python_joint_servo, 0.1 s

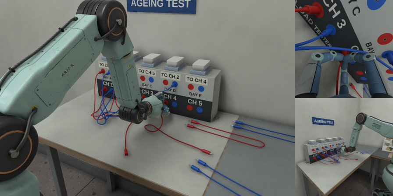R joints -6 46 112 -2 -60 60, 642 79 54, 95 13 -30, 26 -84 47, 1, tips 0 -9 133, 4 3 130, -9 6 133. Torso joints 218. Base. Camera -154 -468 546, 71 56 -43, 61 -79 -3
arm.servo_j([-0.102, 0.804, 1.946, -0.030, -1.047, 1.041])
arm.gripper.move(0.001)
arm.move_thumb(0.000, -0.009, 0.133)
arm.move_index(0.004, 0.003, 0.130)
arm.move_middle(-0.009, 0.006, 0.133)
torso.move(0.218)
base.move(0.000, 0.000, 0.000)

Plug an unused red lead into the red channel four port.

arm.servo_j([-0.101, 0.802, 1.954, -0.030, -1.059, 1.040])
arm.gripper.move(0.008)
arm.move_thumb(0.000, 0.009, 0.119)
arm.move_index(-0.012, -0.007, 0.114)
arm.move_middle(0.011, -0.007, 0.114)
